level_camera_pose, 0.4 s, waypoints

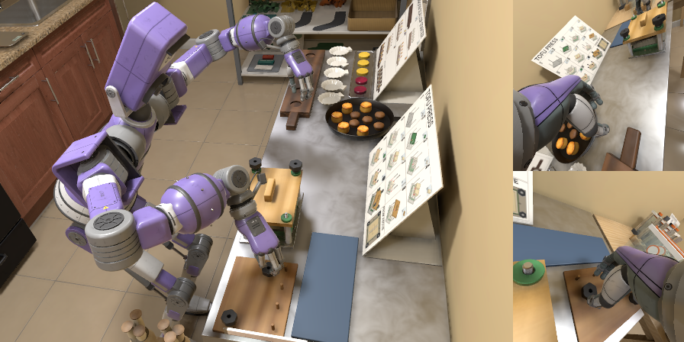R -59 871 678, 0 100 0, 54 0 -84, 44, tips 15 17 125, 23 76 126, 6 77 125, -10 40 66. L 64 785 1297, 0 100 -1, -52 1 85, 42, tips 15 -18 125, 23 -76 125, 6 -75 126, -10 -40 66. Base. Camera 936, -7 65 76, 99 10 0
R485718419500600500554500416044t500500500i500500500m500500500r500500500 L516696574500600499448501585042t500500500i500500500m500500500r500500500 B500500500

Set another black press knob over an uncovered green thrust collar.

R485725420500600500554500416039t500504500i500496500m500497500 L516696574500600499448501585043r500500499
